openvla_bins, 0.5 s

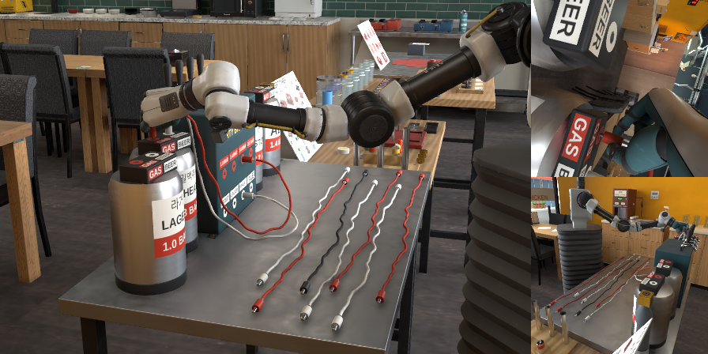R -246 -107 1483, -33 26 91, -91 14 -38, 3, tips 15 35 124, 16 59 125, 7 45 63, -10 43 56, -22 42 51. Base. Camera 630, 0 -95 -30

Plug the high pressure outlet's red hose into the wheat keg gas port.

127 125 126 131 131 124 0 128 128 128 128 128 128 128 128 128 128 128 128 128 128 128 128 128 128
